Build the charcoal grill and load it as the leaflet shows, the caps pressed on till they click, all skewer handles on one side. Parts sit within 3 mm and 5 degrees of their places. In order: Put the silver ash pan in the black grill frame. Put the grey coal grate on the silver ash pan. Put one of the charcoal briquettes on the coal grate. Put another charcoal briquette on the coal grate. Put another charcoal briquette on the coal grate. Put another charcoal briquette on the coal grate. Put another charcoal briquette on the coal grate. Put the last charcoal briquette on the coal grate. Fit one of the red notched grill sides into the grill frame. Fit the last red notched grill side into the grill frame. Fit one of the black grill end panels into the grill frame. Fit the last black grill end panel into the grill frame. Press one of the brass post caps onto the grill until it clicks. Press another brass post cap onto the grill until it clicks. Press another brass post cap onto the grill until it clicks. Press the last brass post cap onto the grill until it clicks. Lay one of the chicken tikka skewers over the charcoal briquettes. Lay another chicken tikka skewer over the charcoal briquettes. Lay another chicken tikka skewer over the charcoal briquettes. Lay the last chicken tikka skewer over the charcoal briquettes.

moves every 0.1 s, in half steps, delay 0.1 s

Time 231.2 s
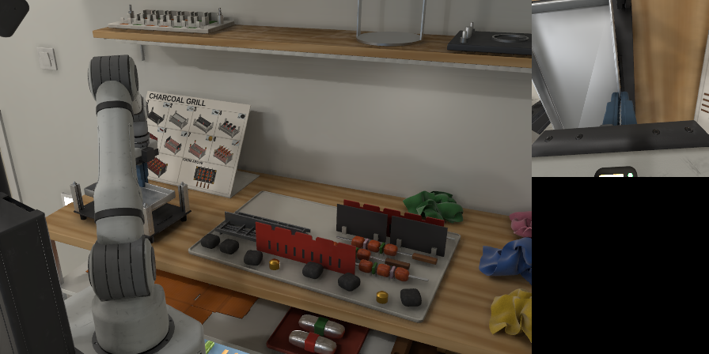C525 R403676617499600498554502584003e416572536

R500548500
R500532498
R500520498
hold
hold
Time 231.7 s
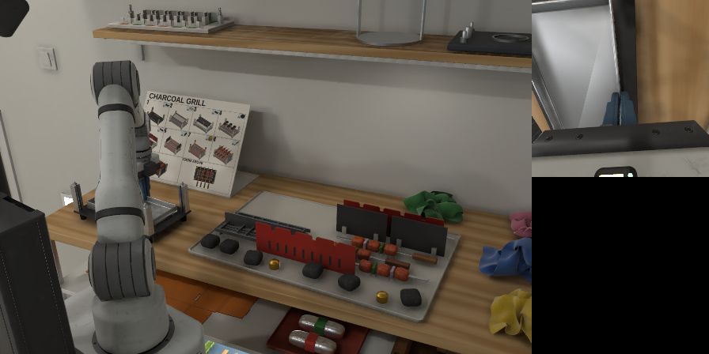C525 R403685617499600498554502584003e415576540

R500502500
hold
hold
R500498500
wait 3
R500500500500500500515
R500500500500500500511
hold
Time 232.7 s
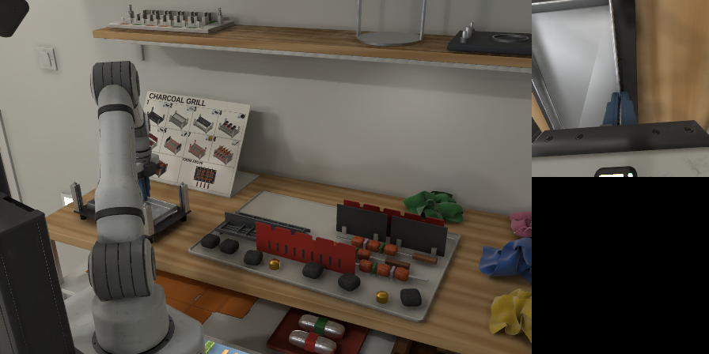C525 R403686617499600498554502584003e415577541

hold
hold
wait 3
R502476500
R508450497500500500508
R526424486
